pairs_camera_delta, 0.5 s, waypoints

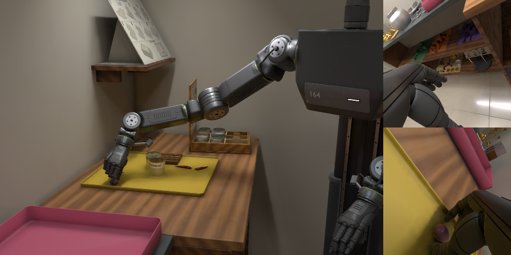R -257 177 1373, -25 93 28, -19 23 -95, 24, tips 13 14 105, 13 64 106, 6 37 62, -8 34 56, -18 33 50. L 381 289 995, 0 97 24, 86 -12 49, 81, tips 13 10 103, 18 -89 104, 3 -90 105, -11 -90 102, -24 -88 86. Base. Camera 521, 0 -97 -24

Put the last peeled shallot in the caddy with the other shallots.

R: position x=+0 y=+0 z=+0 grip=-12 thumb thumb_x=+0 thumb_y=+8 thumb_z=+0 index index_x=+0 index_y=-11 index_z=+0 middle middle_x=+0 middle_y=+0 middle_z=-1 ring ring_x=+0 ring_y=+0 ring_z=+0 little little_x=+0 little_y=+0 little_z=-1 | L: position x=+0 y=+0 z=+0 | base forward=+0 left=+0 turn_left=+0.0
